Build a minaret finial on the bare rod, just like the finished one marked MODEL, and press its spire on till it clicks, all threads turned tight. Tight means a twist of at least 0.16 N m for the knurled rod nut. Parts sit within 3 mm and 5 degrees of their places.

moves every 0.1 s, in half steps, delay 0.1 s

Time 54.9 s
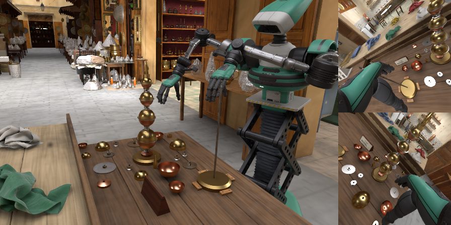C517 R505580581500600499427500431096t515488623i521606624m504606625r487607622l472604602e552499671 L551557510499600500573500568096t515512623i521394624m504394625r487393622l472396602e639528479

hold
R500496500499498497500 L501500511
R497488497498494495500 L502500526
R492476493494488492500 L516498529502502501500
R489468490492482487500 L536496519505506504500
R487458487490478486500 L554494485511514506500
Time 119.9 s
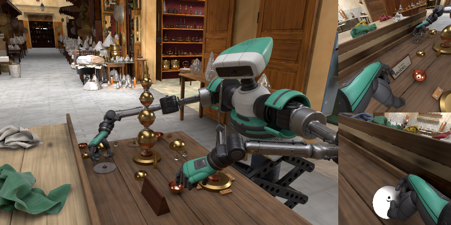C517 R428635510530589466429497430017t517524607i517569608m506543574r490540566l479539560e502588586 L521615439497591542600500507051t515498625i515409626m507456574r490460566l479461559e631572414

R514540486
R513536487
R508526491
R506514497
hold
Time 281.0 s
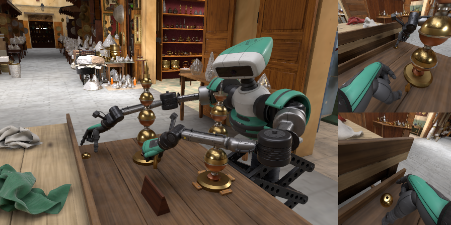C517 R403630539472590468422498562072t515488623i515606624m506544574r490540566l479539559e502585595 L486621500506582557599500490021t515479625i515428625m506457574r490460566l479461560e580577425

R491532489t500512501i500489502
R489538489t500512500i500488500
R490532487t500511500i500487500
R494522492t500505500
R497512497t500504500
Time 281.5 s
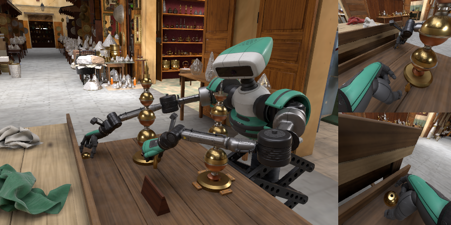C517 R401638536473591468421498562046t515506624i515589625m506544574r490540566l479539559e502588588 L486621500506582557599500490021t515479625i515428625m506457574r490460566l479461560e580577425

R500506500499500499500t500508500i500494500
Rt500515499i500489500m500500497r500500497l500500498
Rt500501500i500501500m500500501r500500501l500500501
Rt499500500i500499500m500500501r500500501l500500501
Rt499502500i500495500
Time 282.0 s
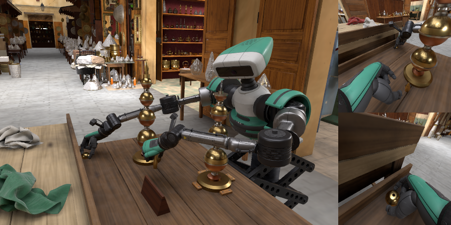C517 R400639535473590467421499562031t516516624i516579625m506544572r490540564l479539558e502588587 L486621500506582557599500490021t515479625i515428625m506457574r490460566l479461560e580577425

Rt498509500i499488500
Rt498511500i499488500
Rt499511500i500495500
Rt500502499i501496499l500500499
Rt500505499i501491498m500500497r500501498l500500498
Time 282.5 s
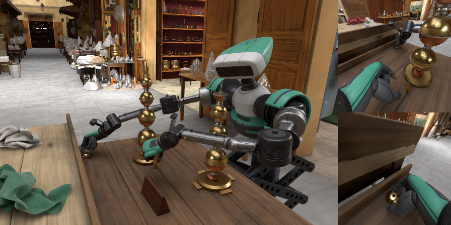C517 R400639535473590467421499562025t516519625i515574626m506544574r490540566l479539560e502588587 L486620500506582557599500490021t515479625i515428625m506457574r490460566l479461560e580577425

Rt499506499i501489498r500500497l501500497
R500506500t499509499m500500497r500500497
Rm500500497r500500497l501501497
Rm500500497r500500497
hold
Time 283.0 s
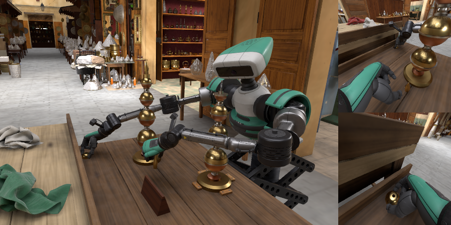C517 R400639535473590467421499562025t516518624i515573625m506544569r490540561l479540555e502588587 L486620500506582557599500490021t515479625i515428625m506457574r490460566l479461560e580577425

Rm500500497r500500497l500500498
R503502503
R506498506501498501500m500500497r500501497l500500498
R510496510501492501500
R516498513500488500500m500500497l500501498
R520498517500484500500m500501498r499501499e503496551
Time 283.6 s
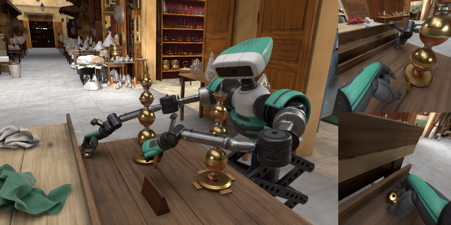C517 R402639537474590466419499559025t516518625i515572625m506544565r490541558l479540553e502589593 L486621500506582557599500490021t515479625i515428625m506457574r490460566l479461560e580577425

R523498520500478500500e506494559
R526498522500476500500
R527500521499476499500r500501499l500501499
R524500518499478499500
R520500514500482500500
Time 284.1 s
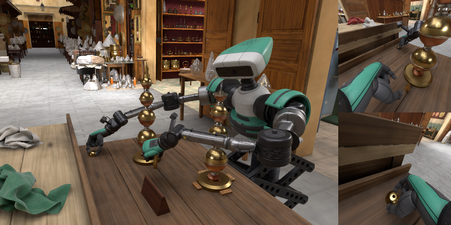C517 R408638541480590462410499544025t516518625i515572625m506545563r490542557l478541551e504588605 L486620500506582557599500490021t515479625i515428625m506457574r490460566l479461560e580577425

R513502510500488500500
R509504508
R504502504500498500500
hold
hold
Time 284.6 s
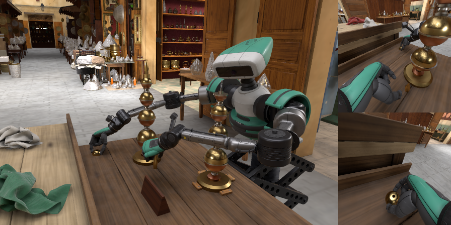C517 R411639544484590460406499535025t516518625i515572625m506545563r490542556l478542551e506588611 L486621500506582557599500490021t515479625i515428625m506457574r490460566l479461560e580577425

Rt500507499i501494499
Rt500502500i500498500
Rt500499500i500501500
Rt500498500i500501500
Rt500498500i500501500
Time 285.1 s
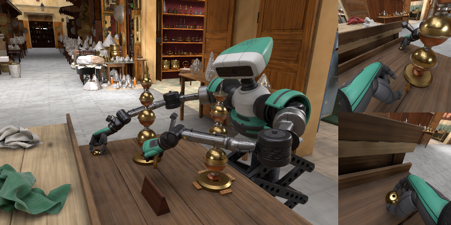C517 R411639544484590460406499535027t517517625i515574626m506545563r490542556l478542551e506588611 L486621500506582557599500490021t515479625i515428625m506457574r490460566l479461560e580577425

Rt499497500i500502500
Rt499494500i500506500m500500502r500499501l500499501
Rt499489500i500511500m500499506r500497503l501497503
Rt498489500i500509500m500500506r500498506l501498505
Rt498491499m500500506l500499503
R501498501m500500505r500500503l500501504
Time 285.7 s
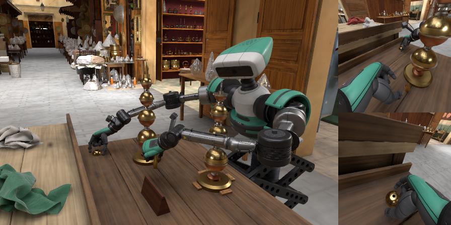C517 R411639544484590460406499535045t515505625i515585626m506544570r490540561l478540555e506588611 L486621500506582557599500490021t515479625i515428625m506457574r490460566l479461560e580577425

R501484501m500499504r500500502l500500503
R500468500501498499500t500503500r500500502
R499468499508492497500t501505501m500500501r500500502
R499480499517486497500m500500501r500500502l501500501
R499486496524480496500r500500502
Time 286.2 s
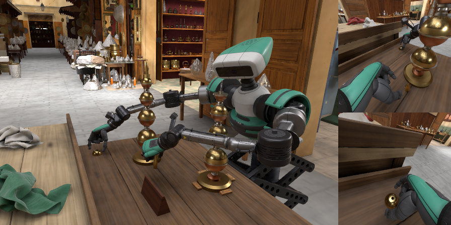C517 R411634544487593465405498530042t515507625i515585626m506544574r490540564l478540558e505585610 L486620500506582557599500490021t515479625i515428625m506457574r490460566l479461560e580577425

R497486494528478494500t500501500
R497484494528476494500l500499501
R499486496528476494500
R500488497527478496500
R499488496525480497500
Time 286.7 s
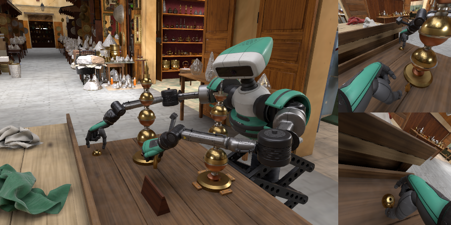C517 R411631543496599487401498510041t515508625i515585626m506543574r490540566l478539559e503582604 L486621500506582557599500490021t515479625i515428625m506457574r490460566l479461560e580577425

R499490496520484497500
R500494497514490497500
hold
hold
R501498501500500500500
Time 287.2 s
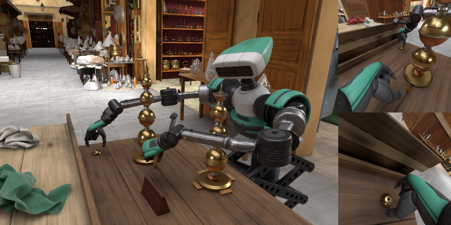C517 R411629543499600500400499500041t515508625i515585626m506543574r490540566l478539559e501580599 L486621500506582557599500490021t515479625i515428625m506457574r490460566l479461560e580577425

hold
R500498500
Rt500498500i501503500m500500504
Rt500492501i503510501m499502521
Rt500485500i505515500m498523542
Rt500483498i506513499m499555544
Ri506510498m501553528
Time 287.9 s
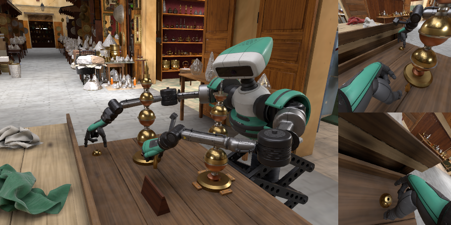C517 R411629543499600500400499500065t515496625i519599626m505554609r490540566l478539559e501580599 L486621500506582557599500490021t515479625i515428625m506457574r490460566l479461560e580577425

Rt500494498m502536508
Rm501517499
hold
Rm500505500
hold
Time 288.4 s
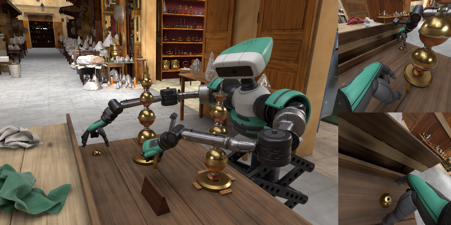C517 R411629543499600500400499500096t515488623i524606624m506606625r490540566l478539559e501580599 L486621500506582557599500490021t515479625i515428625m506457574r490460566l479461560e580577425

R501504501t500511502i500495501m500493500e499494501
R501516501t500517502i500489501m500488500
R501528501t500516501i500488501m500489500
R503538500t500511500i500489500m500488500
R503538500t500504500i500489500m500488500
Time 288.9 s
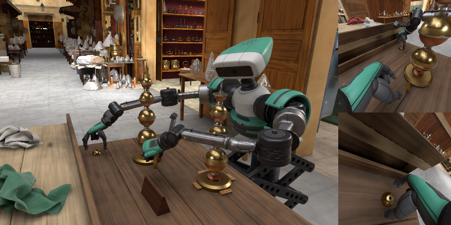C517 R411634543500600500400500500075t515505625i524594626m506595625r490540566l478539559e501580599 L486621500506582557599500490021t515479625i515428625m506457574r490460566l479461560e580577425

R503532500t500503500i500501500m500497500
R501520501t500512500i500499500m500499500r500501499l501500499
R500508500t500502500i500498500m500498500r500500501l501500500
Rt500501500i500497500m500496500r500500501
Ri500496500
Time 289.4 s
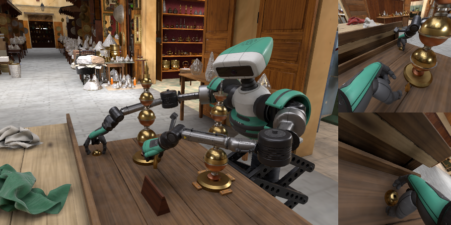C517 R411639543499600500400499500060t515512625i524587626m506587625r490540566l479539559e502583599 L486620500506582557599500490021t515479625i515428625m506457574r490460566l479461560e580577425

Ri500496500
Rt500506500i500491500m500492500
Rt500511500i500489500m500488500
Ri500489500m500488500
Rt501510500i500488500m500490500
Rt501503500i500494500m501500500
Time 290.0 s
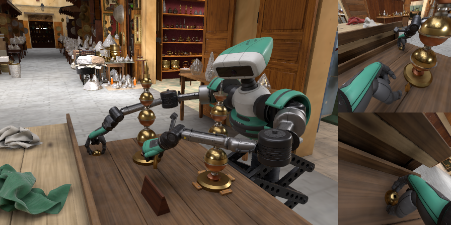C517 R411639543499600500400499500042t514517625i524575626m506573625r490540566l479539559e502583599 L486620500506582557599500490021t515479625i515428625m506457574r490460566l479461560e580577425

Rt501499500i500494500m500501500
Rt501505499i500497499m500497499r500500499l500500499
Rt501509499i499496499m500494499r500500497l500500497
Rt501510498i499497499m500495499
Ri499496499r500500497l501500497
Rm500496499r500500497l501501497
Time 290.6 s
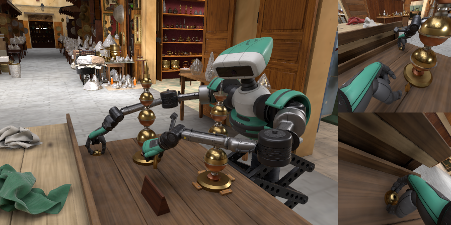C517 R411639543499600500400499500039t515517624i524571626m506571625r490540563l479539557e502583599 L486621500506582557599500490021t515479625i515428625m506457574r490460566l479461560e580577425

Rt500509499r500500497
R501498501
R501486501r500501498l500501498
R500468500
R501448499t500507499r500501498
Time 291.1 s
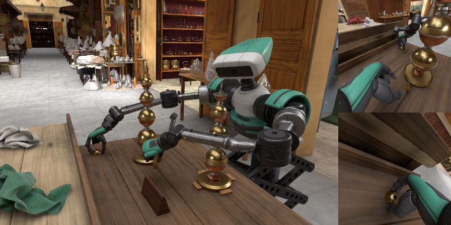C517 R411636543499600500400499500039t515517624i524571625m506571625r490540559l479541553e502582599 L486621500506582557599500490021t515479625i515428625m506457574r490460566l479461560e580577425

R506432494500498500500t500506499i500497499r499501499
R508424489500494500500l500500501
R508414486500490500500t500507499i500498500m500497499r500501501e497464506
R511410483500486500500e497460503
R514406480500484500500
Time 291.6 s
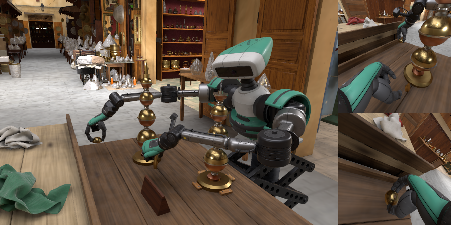C517 R413616540499600500400499493039t514517624i524571626m506572625r490542559l479541554e501574601 L486621500506582557599500490021t515479625i515428625m506457574r490460566l479461560e580577425

R515404479500482500500
R515406479500482500500
R514406477500482500500
R514404477501482499500
R515404479500482500500e500456480
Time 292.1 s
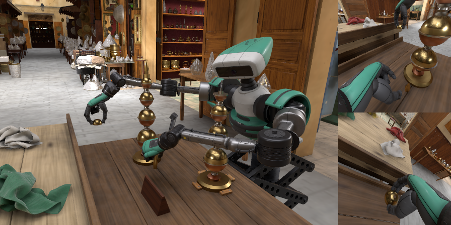C517 R417593535499600500402499478039t514517624i524571626m506572625r490542560l479541554e501567599 L486621500506582557599500490021t515479625i515428625m506457574r490460566l479461560e580577425

R515404479500482500500
R515404479500482500500
R517406477500482500500
R521408476500482500500
R528410474500482500500
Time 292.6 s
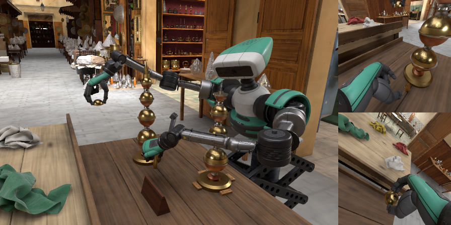C517 R421567530499600500407499462039t514517624i524571626m506572625r490542560l479541554e501556592 L486621500506582557599500490021t515479625i515428625m506457574r490460566l479461560e580577425

R538416473500482500500
R551424471500482500500
R561432470500482500500e510468496
R568442468500482500500e511474506
R577452467500480500500t501508499i499496499m500496499
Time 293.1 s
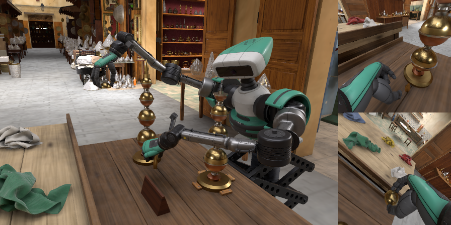C517 R436545521498600500416499446039t514517624i524571626m506572625r490542560l479541554e504544586 L486620500506582557599500490021t515479625i515428625m506457574r490460566l479461560e580576425

R583466467500482500500m500495499
R587472468500482500500t501509499r499500499l500500499
R590478468500482497500
R592482469500482497500r500501498
R592486469499482499500
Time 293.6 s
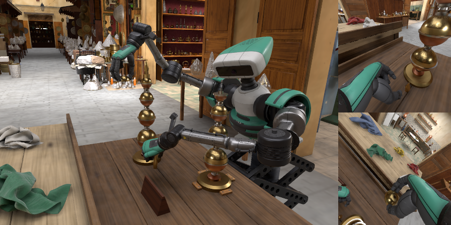C517 R457539513498600500425499433039t515517624i524571625m506571626r490542559l478541553e505544589 L486621500506582557599500490021t515479625i515428625m506457574r490460566l479461560e580577425

R592488469500482500500e503494506
R593488468501480499500
R593486468500480497500
R593484468499482499500
R593486468499482499500
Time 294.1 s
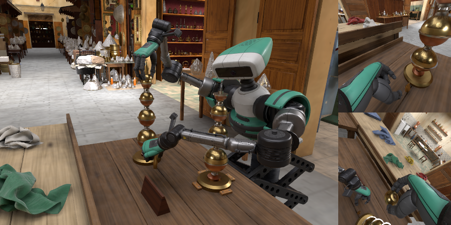C517 R484536504498600500439499421039t515517624i524571625m506571626r490543558l478541553e505543588 L486620500506582557599500490021t515479625i515428625m506457574r490460566l479461560e580577425

R593486468501482499500
R590486468501482499500
R590486468499482499500t500507499e508482474
R592486469499482499500t500506500i500497500e511478474
R594486469500480500500r500499501
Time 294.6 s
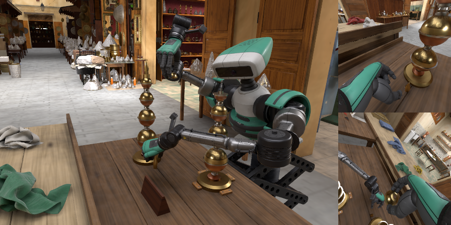C517 R506533496498600500452499412039t515517624i524571625m506571626r490543558l478541553e507540583 L486621500506582557599500490021t515479625i515428625m506457574r490460566l479461560e580577425

R592488469501480499500m500496499l500500501
R586488470501482499500t500508499
R582488471499484499500
R576488474499486499500
R565490480500488500500
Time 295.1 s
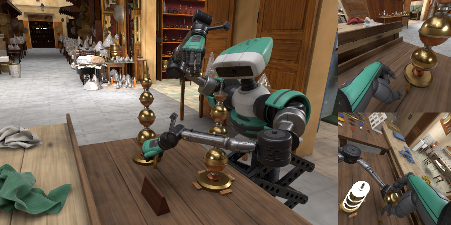C517 R529530488499600500467500406039t514517625i524571626m506571626r490542559l478541554e510535574 L486621500506582557599500490021t515479625i515428625m506457574r490460566l479461560e580577425

R549492484500490500500e514484483
R535494487499492499500e511486491
R521496493e508488497
R510498498500498500500e504494501
hold
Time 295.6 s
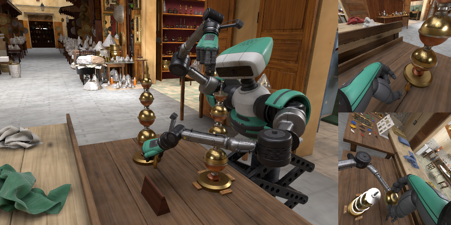C517 R540529485499600500473500404039t514517625i524571626m506571626r490542559l478541554e514531569 L486621500506582557599500490021t515479625i515428625m506457574r490460566l479461560e580577425

hold
R513500496e507488504
R528500491e516476504
R544502487e518476496
R549508484
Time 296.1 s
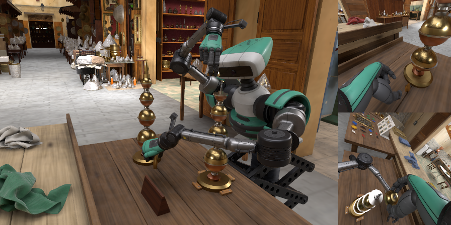C517 R544529483499600500474500404039t514517625i524571626m506571626r490542559l478541554e516528570 L486621500506582557599500490021t515479625i515428625m506457574r490460566l479461560e580577425

R535526487499500499500
R514540494
R500540500
R501530501
R503524500
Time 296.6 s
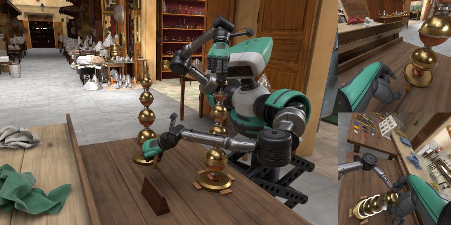C517 R549538481499600499474499403039t514517625i524571626m506571626r490542559l478541554e515530569 L486621500506582557599500490021t515479625i515428625m506457574r490460566l479461560e580577425

R501522501
R500522500
R500522500
R500522500
R500518500
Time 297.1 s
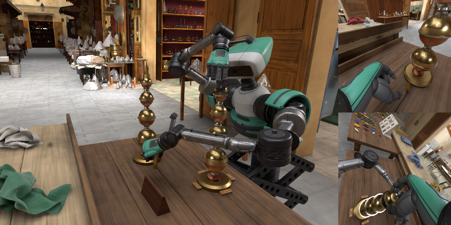C517 R550544481499600500474499403039t514517625i524571626m506571626r490542559l478541554e513533569 L486621500506582557599500490021t515479625i515428625m506457574r490460566l479461560e580577425

R500510500
hold
Rt501507499r500500501
hold
Rt501505499i500498499m500497499
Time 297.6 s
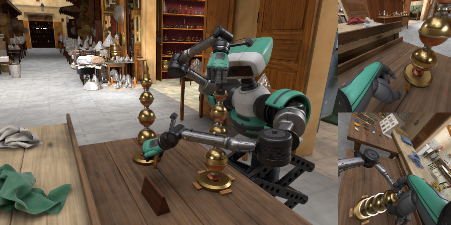C517 R549545481499600500474499403039t515517625i524570626m506571626r490542559l478541554e512533570 L486621500506582557599500490021t515479625i515428625m506457574r490460566l479461560e580577425

Rt500502500i500499500m500499500r500500499
Rt499500500i500501500m500501500
Rt499499500i500502500m500502500
R497496503t499498500i500502500m500502500
R483490506t500498500i500503500m500503500
